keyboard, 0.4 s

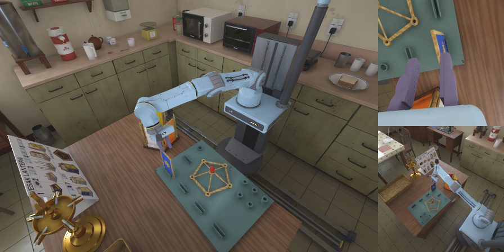R -137 624 517, 29 87 -40, -81 0 -58, 28. Base. Camera 843, -2 69 73, 100 3 0

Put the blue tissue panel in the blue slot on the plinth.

> d3 f1 s6 q2
